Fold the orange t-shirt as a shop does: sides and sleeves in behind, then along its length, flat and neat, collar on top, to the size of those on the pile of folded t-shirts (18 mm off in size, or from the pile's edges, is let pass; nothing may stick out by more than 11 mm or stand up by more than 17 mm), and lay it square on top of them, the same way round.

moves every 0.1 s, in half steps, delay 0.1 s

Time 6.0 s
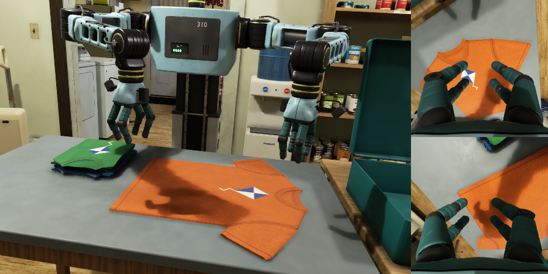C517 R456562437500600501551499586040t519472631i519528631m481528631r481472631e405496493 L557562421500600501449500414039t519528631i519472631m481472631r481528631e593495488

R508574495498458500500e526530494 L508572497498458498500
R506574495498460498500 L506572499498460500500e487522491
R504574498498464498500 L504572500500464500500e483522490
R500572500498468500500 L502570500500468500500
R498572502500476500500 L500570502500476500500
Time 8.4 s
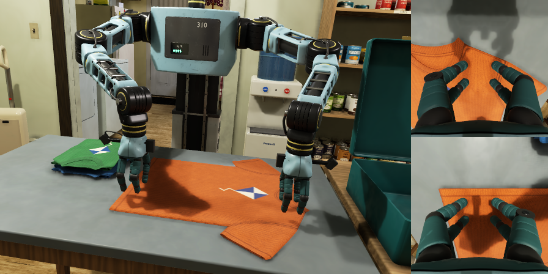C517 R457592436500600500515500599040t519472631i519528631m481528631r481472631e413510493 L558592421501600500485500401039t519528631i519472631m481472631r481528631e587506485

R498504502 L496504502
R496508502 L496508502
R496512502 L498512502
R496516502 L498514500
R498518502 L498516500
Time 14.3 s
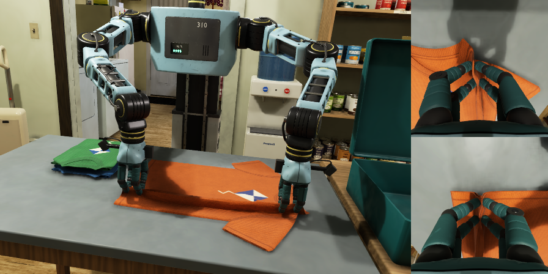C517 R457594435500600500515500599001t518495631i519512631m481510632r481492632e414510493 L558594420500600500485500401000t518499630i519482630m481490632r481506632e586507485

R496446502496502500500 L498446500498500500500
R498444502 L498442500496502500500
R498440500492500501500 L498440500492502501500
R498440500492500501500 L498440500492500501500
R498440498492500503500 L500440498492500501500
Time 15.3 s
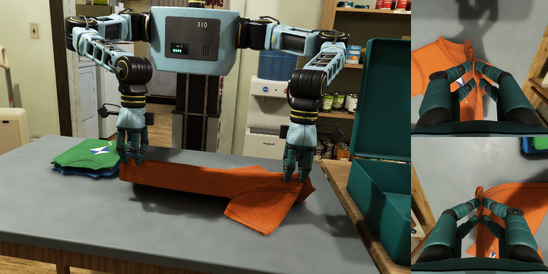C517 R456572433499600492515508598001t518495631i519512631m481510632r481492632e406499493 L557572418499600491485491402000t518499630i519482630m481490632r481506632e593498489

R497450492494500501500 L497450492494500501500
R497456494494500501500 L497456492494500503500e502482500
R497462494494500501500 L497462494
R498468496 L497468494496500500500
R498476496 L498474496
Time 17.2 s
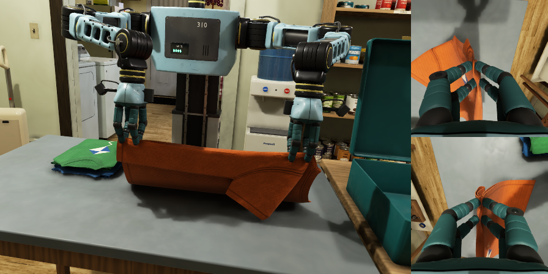C517 R456559430498599486515514598001t518495631i519512631m481509632r481492632e405493493 L557559414497599485485485402000t518499630i519482630m481490632r481506632e595494490

R497472484494500501500 L495472484494500501500
R494468480492500501500 L494466480492500501500
R494464476490500501500 L496462476490500501500
R494460474490500501500 L496458474490500501500
R493456472490500501500 L493456472490500501500
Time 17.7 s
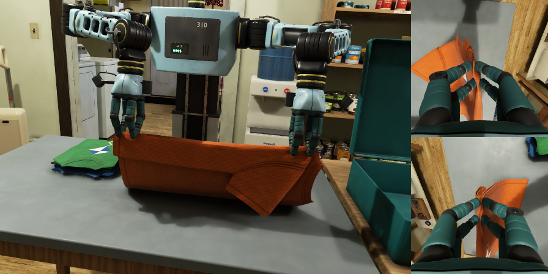C517 R455552425497598480515520597001t518495631i519512631m481509632r481492632e405491493 L556552409497598480485480403000t518499630i519482630m481490632r481506632e593492488

R493454472490500501500 L493454472490500501500
R493454470488500501500 L493454470488500501500
R493456470488500503500 L493454470488500501500
R493454470488500503500 L493454470488500501500
R493454470488500501500e516478495 L493452470488500501500
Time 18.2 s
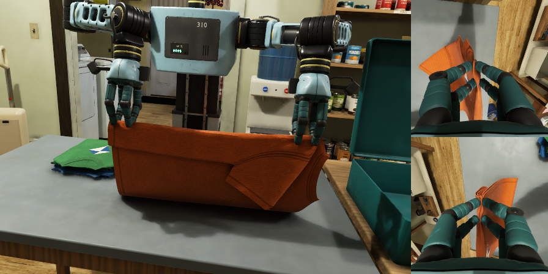C517 R454544419496596474515527595001t518495631i519512631m481509632r481492632e407487493 L555544403496596473485473405000t518499630i519482630m481490632r481506632e591490487

R493454472488500501500 L493454472488500501500
R493456472488500501500 L493454472490500501500
R494458474490500501500 L494456474490500501500
R494462476490500501500 L494460476490500501500
R496466478492500501500 L494466480492500501500
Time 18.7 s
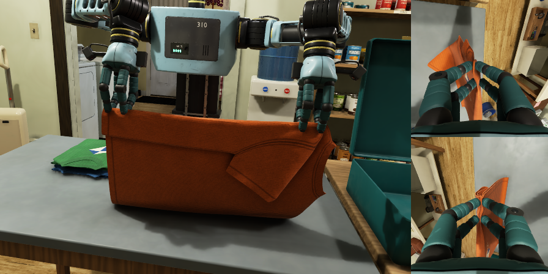C517 R453535412495594467514533593001t518495631i519512631m481509632r481492632e409483492 L554535397495594467486466407000t518499630i519482630m481490632r481506632e589488485

R496472482492502501500 L496470482492500501500
R497476486 L497474486
R495480490494500501500 L497480490494500501500
R495484494 L497484492
hold
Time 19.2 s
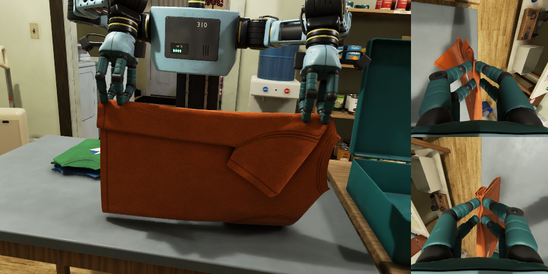C517 R453531409495593464514537592001t518495631i519512631m481509632r481492632e411482492 L554531393494593464486463408000t518499630i519482630m481490632r481506632e588487484

R498494500
hold
hold
hold
hold
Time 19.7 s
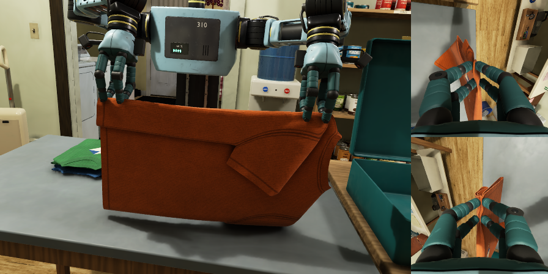C517 R453530408495593463514537592001t518495631i519512631m481509631r481492632e411482492 L554530393494593463486462408000t518499630i519482630m481490632r481506632e587486484

hold
hold
R496500504
hold
hold
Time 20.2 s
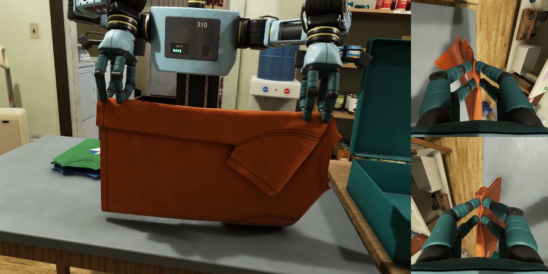C517 R453530409495593463514537592001t518495631i519512631m481509631r481492632e411482492 L554530393494593463486462408000t518499630i519482630m481490631r481506632e587486484

hold
hold
hold
R498492504 L498492504e496492496
R498482504e506482499 L498480504e496480496
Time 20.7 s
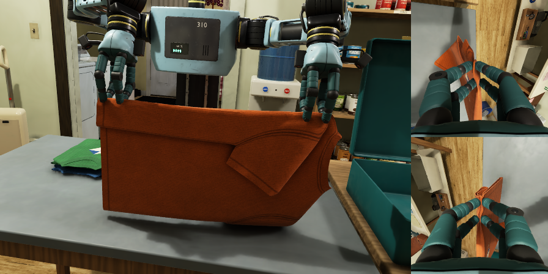C517 R453530409495593463514537592001t518495631i519512631m481509631r481492632e411482492 L554530393494593463486462408000t518499630i519482630m481490631r481506632e587486484

R496466504e506468499 L498464504e496466496
R496448504e506460499 L498448504e494458497
R496446504e506458497 L496446504e493456495
R498448504e506456497 L496446504e493454495
R498452504e506456497 L498452502e493454495
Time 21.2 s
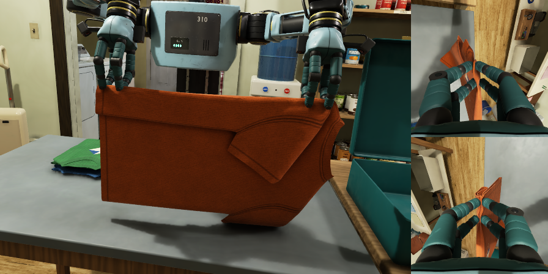C517 R452522409495593463514537592001t518495631i519512631m481509631r481492632e411474492 L554521393494593463486462408000t518499630i519482630m481490631r481506632e587479484

R498454504e506456497 L498452502e495454494
R498454504e506456497 L498454502e496456496
R498454504e506458497 L498452504e495456494
R498454504e506458497 L498454504e496458496
R498454502e506458497 L498452504e496458496
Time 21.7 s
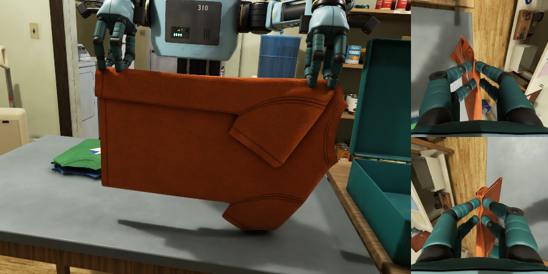C517 R453514409495593463514537592001t518495631i519512631m481509631r481492632e411467492 L554513393494593463486462408000t518499630i519482630m481490631r481506632e587471484

R498452502e506456497 L498452504e496454496
R498450502e506454497 L498450504e496452496
R496450504e506452497 L498450504e496450496
R496454504e504456498 L498452504e496454496
R496456504e504456498 L498454504e496454496
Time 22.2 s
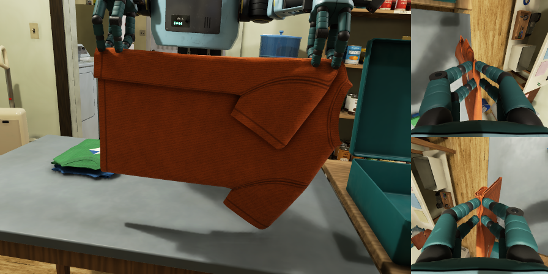C517 R453503409495593463514537592001t518495631i519512631m481509631r481492632e411455492 L554503393494593463486462408000t518499630i519482630m481490631r481506632e587460484

R498464504e504460498 L498464502e496458496
hold
hold
hold
hold
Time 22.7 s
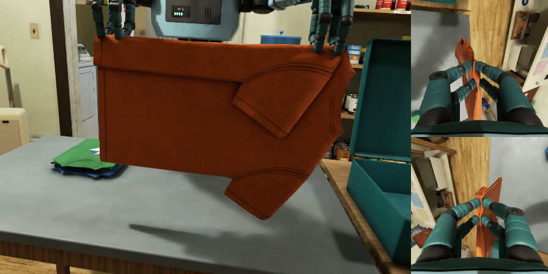C517 R453499409495593463514537592001t518495631i519512631m481509631r481492632e411450492 L554499393494593463486462408000t518499630i519482630m481490631r481506632e587455484

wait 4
L498496504
hold
hold
L496496504e493518493
Le493538493
Re506500497 Le487556489
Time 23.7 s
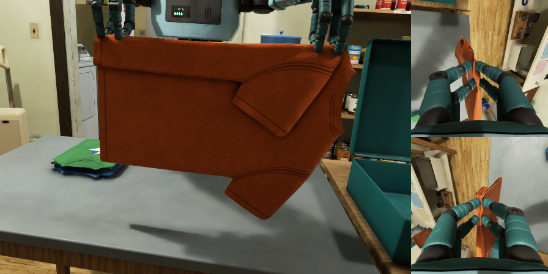C517 R453499409495593463514537592001t518495631i519512631m481509631r481492632e411450492 L554499393494593463486462408000t518499630i519482630m481490632r481506632e587455484

Le483566490
Le477570488
Le471570489
Le465570489
Le457568488
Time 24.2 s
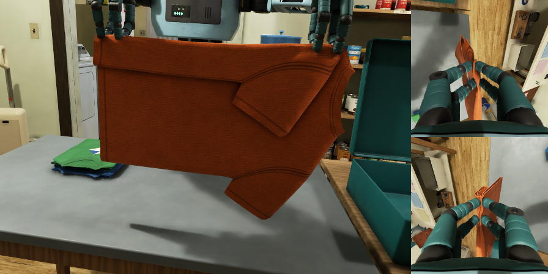C517 R453499409495593463514537592001t518495631i519512631m481509631r481492632e411450492 L553498393494593463486463408000t518499630i519482630m481490632r481506632e585467482

Le449568487
Le440564485
Le434558486
Le428552486
Le429544488
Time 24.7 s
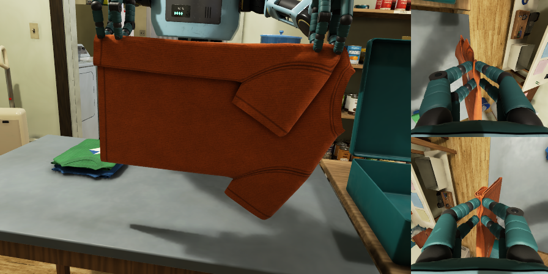C517 R453499409495593463514537592001t518495631i519512631m481509631r481492632e411450492 L554498393494593463486462408000t518499630i519482630m481490632r481506632e576480480

hold
hold
hold
R498498504
hold
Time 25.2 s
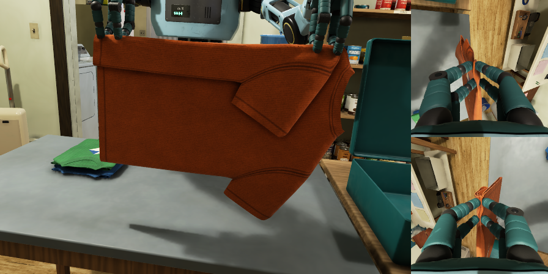C517 R453499409495593463514537592001t518495631i519512631m481509631r481492632e411450492 L553499393494593463486463408000t518499630i519482630m481490632r481506632e567486479

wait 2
R499502508 L499500508
R499506514 L501506512
R500514520 L502512520
R500518526 L503518528e522518516
R501526534 L503524536e536520525
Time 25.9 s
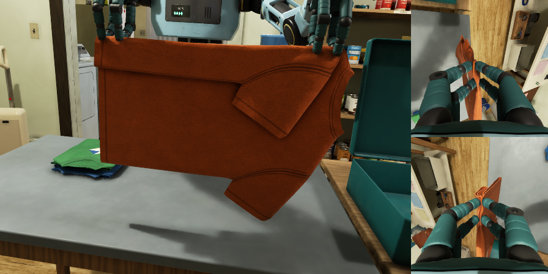C517 R453500410495593463514538592001t518495631i519512631m481509631r481492632e409450493 L554500394494593463486462408000t518499630i519482630m481490632r481506632e569489481

R504532540 L504532542e545522532
R504538548 L504538548e552522537
R507544554 L505544554e556524545
R505548558500502502500 L507550560e563520552
R508552562 L508554564e561520557
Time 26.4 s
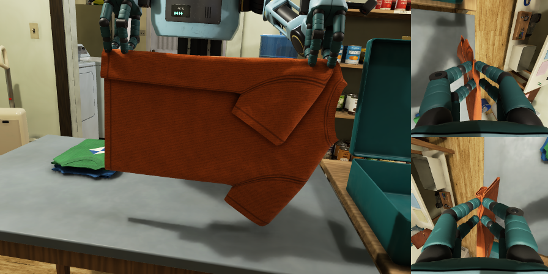C517 R454507417495593462514538591001t518495631i519512631m481509631r481492632e404452494 L555506401495592462486462409000t518499630i519482630m481490632r481506632e577493487

R508554564 L508558568
R508558566500500500500 L508558568500502502500
R506558566 L506558568
R506558566 L506556568
R506558566 L508556566500500500500
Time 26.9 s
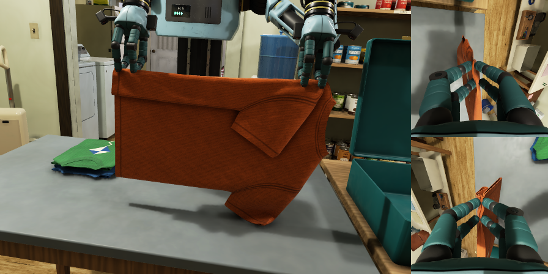C517 R456519430494592462514538591001t518495631i519512631m481509631r481492632e398456497 L557519415494592462486461409000t519499630i519482630m481490631r481506632e590499502

R508556566 L508556566
R508556566498500500500 L508558566498500500500
R508558566 L508558566
R508558566 L508558566e524512568
R506558566 L506558566e520512566
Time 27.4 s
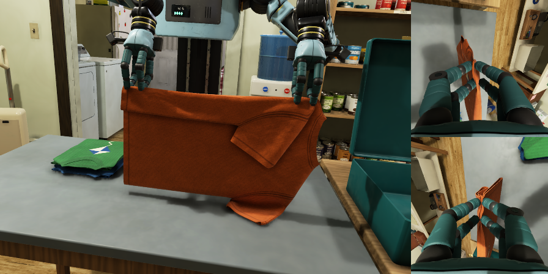C517 R458529441494592461514539591001t518495631i519512631m481509631r481492632e395460498 L559529426494592461486461409000t519499630i519483630m481490631r481506632e596501513

R508558566 L508558566
R506558566 L508556566
R508558566 L508556566500500500500
R508558566 L508556564498500500500
R508558566498500500500 L508558564
